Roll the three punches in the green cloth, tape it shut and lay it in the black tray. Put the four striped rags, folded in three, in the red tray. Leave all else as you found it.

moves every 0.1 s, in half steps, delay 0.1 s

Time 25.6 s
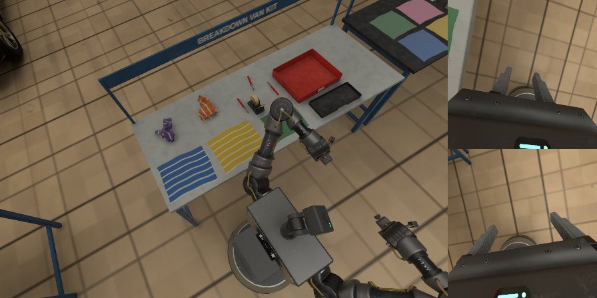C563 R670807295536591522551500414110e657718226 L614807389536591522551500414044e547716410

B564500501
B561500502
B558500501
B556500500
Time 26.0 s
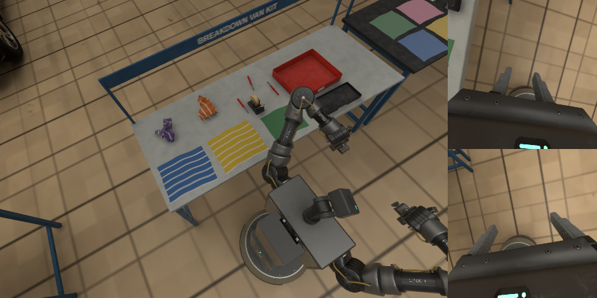C563 R693807308536591522551500414110e680718240 L637807403536591522551500414044e571716423

B551500500
B547500500
B542500500
B538500501
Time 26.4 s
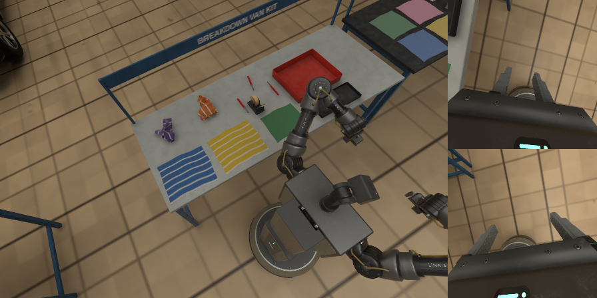C563 R712807319536591521551500414110e699718251 L656807414536591521551500414044e590716435

B532500500
B527500500
B523500500
B517500500
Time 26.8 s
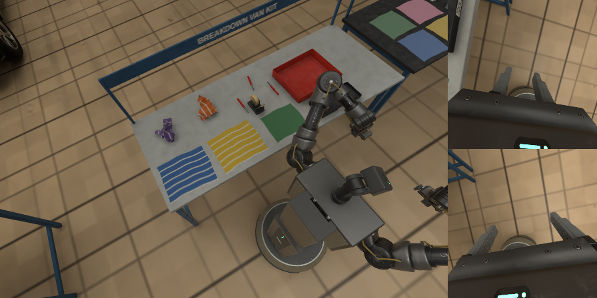C563 R724807327536591522551500414110e712718258 L669807422536591521551500414044e602716442

B512500500
B507500499
hold
hold
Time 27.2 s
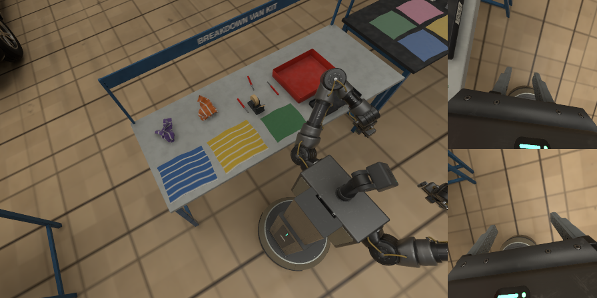C563 R729807330536591522551500414110e717718261 L673807425536591522551500414044e607716445

hold
hold
hold
B500500500
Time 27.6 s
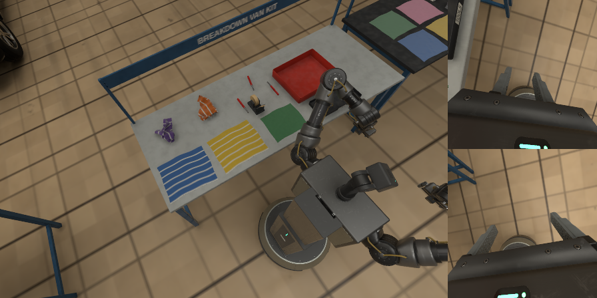C563 R729807330536591522551500414110e717718261 L673807424536591522551500414044e607716445

B501500503
B504500509
B507500517
B510500524
